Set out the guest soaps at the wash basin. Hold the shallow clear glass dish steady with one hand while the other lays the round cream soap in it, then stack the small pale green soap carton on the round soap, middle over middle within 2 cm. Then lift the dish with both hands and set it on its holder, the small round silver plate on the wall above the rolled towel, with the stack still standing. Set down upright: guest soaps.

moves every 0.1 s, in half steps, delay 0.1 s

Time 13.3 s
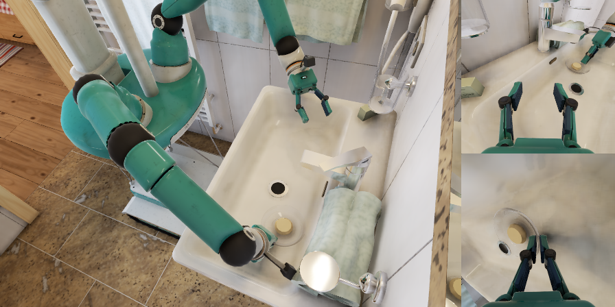C552 R501693324527588538441546434006e435612344 L544661407530539413405501468059e495584492

L587494559496488501500
L588500555498488502500
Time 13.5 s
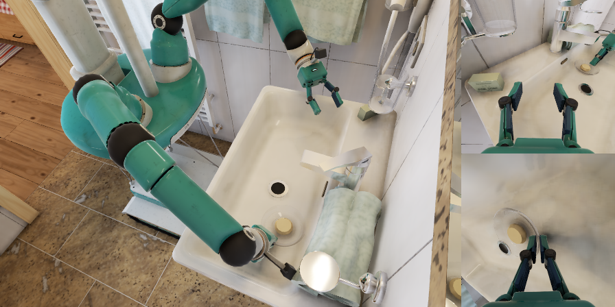C552 R501693324527588538441546434006e435612344 L554661414533537413407500464059e497586495

L588504551500490500500
L582506539500490498500
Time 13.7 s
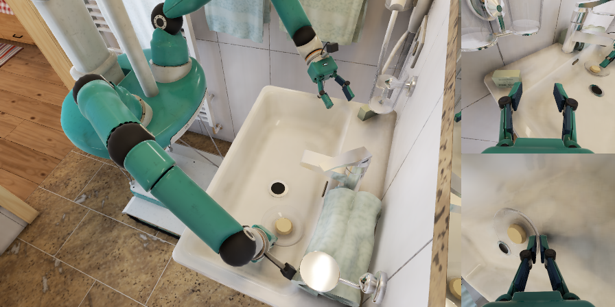C552 R501693324527588538441546434006e435612344 L563662419536537415408499461059e499590497

L571508525500492498500
R498500500 L545506510
